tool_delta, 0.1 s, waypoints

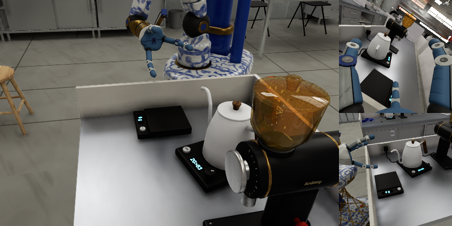R -2 316 863, 45 7 -89, -89 -1 -45, 142, tips 0 -82 147, 71 41 147, -71 41 147. Camera 546, 1 53 85, 100 -3 0

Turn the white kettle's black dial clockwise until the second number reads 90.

R500502508500500500486t500512500i490494500m510494500
